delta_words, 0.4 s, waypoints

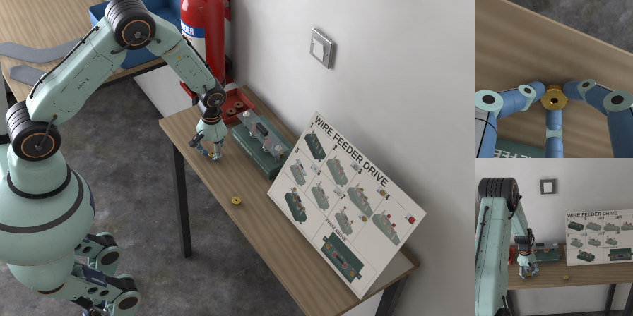R -69 1343 1265, 0 100 0, -39 0 92, 23, tips 0 -19 147, 17 10 147, -17 10 147. Base. Camera 1361, 0 73 68, 100 -1 0

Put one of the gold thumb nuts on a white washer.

R up 5 tipaway 0 close 18t500516492i482489489m519489489
